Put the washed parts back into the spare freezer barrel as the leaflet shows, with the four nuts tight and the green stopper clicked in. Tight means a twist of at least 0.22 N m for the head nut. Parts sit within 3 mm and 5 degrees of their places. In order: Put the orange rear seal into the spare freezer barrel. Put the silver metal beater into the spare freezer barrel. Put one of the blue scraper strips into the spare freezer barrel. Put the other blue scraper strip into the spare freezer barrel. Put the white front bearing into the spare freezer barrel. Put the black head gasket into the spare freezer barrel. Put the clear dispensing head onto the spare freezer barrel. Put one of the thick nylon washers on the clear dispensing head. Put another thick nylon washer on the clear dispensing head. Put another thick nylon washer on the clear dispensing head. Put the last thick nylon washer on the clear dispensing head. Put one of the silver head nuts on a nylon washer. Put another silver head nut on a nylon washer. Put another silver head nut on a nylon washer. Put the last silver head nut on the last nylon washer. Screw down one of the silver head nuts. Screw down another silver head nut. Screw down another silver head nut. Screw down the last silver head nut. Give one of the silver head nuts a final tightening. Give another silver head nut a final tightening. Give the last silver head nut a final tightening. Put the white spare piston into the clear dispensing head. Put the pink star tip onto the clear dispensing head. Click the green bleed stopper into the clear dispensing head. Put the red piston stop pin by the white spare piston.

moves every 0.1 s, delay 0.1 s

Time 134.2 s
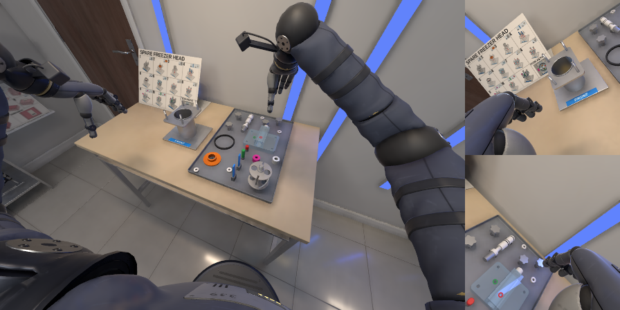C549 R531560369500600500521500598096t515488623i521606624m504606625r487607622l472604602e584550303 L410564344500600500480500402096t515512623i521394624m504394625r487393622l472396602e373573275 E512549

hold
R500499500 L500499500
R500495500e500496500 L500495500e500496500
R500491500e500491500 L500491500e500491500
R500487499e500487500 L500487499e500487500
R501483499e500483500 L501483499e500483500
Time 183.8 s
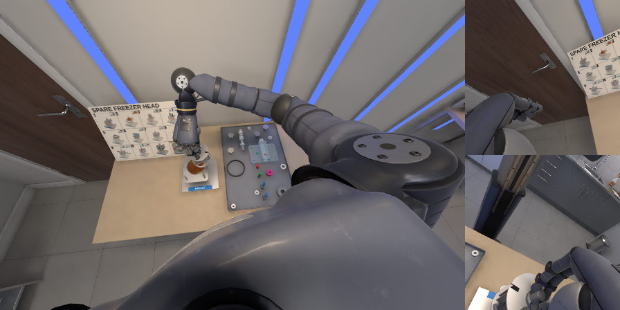C562 R463621324500600500500500400004t516537624i524557626m506555625r490543556l478542551e536585339 L359561261500600500549500413096t515512623i521394624m504394625r487393622l472396602e376569184 E471562

R479534505501488501500
R493537502501492501500
R500532500
R501521499
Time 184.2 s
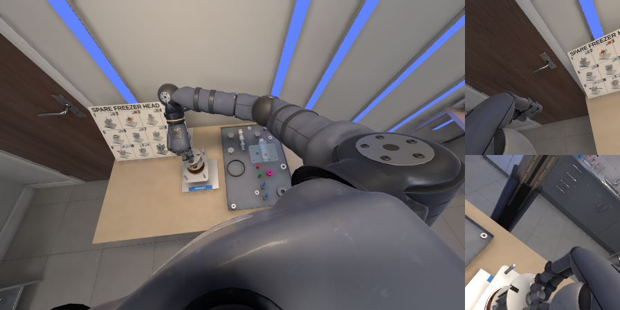C562 R457636325500600500513500401004t515537624i524557626m506555625r490543556l478542551e527587336 L359561261500600500549500413096t515512623i521394624m504394625r487393622l472396602e376569184 E471562

hold
R500501500
hold
hold
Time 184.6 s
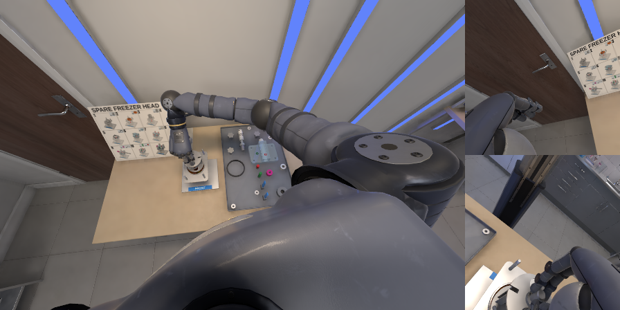C562 R457639325499600500512500401004t515537624i524557626m506555625r490543556l478542551e527588335 L359561261500600500549500413096t515512623i521394624m504394625r487393622l472396602e376569184 E471562

R501498499498504501500
R501498500496508501500
R501498500497506501500
Rt502515495i497489496
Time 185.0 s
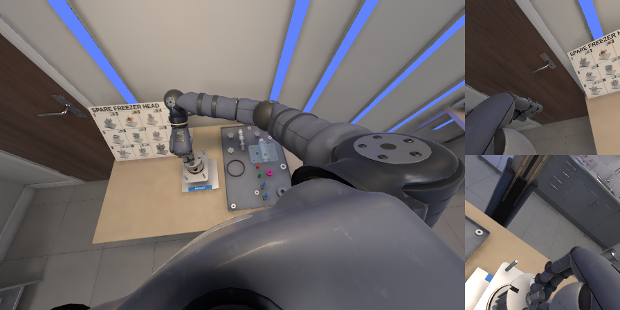C562 R457639325498600497505497400004t515537624i524557626m506555625r490543556l478542551e529589335 L359561261500600500549500413096t515512623i521394624m504394625r487393622l472396602e376569184 E471562

hold
hold
hold
R500499500
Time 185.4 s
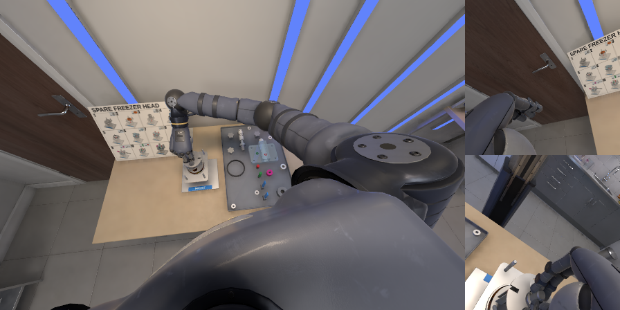C562 R457639325498600497505497400004t515537624i524557626m506555625r490543556l478542551e529589335 L359561261500600500549500413096t515512623i521394624m504394625r487393622l472396602e376569184 E471562

R500500500498500500500
R500501500
R500502500498499499500
R500503500
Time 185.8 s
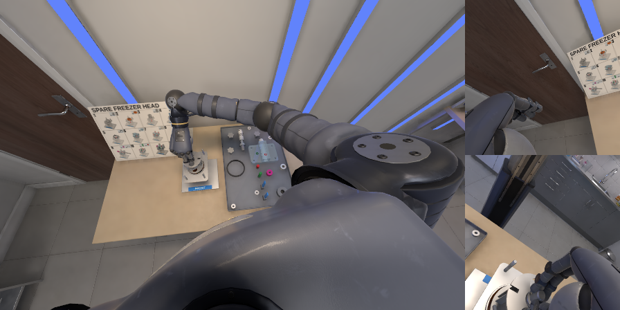C562 R457640325499600494505494400004t515537624i524557626m506555625r490543556l478542551e528589334 L359561261500600500549500413096t515512623i521394624m504394625r487393622l472396602e376569184 E471562

R500503499500500500500
R501504499
R501504500
R501499500
